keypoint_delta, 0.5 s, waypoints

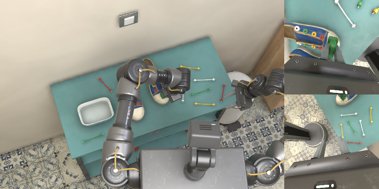R 431 1668 667, -50 87 -1, -2 0 100, 40. L 171 1789 754, -12 97 23, 44 25 -86, 17. Base. Camera 2674, 3 92 38, 100 -3 0

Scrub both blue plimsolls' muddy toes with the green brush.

R502502501500499500500499500 L486502491492496515507504486 B500500500
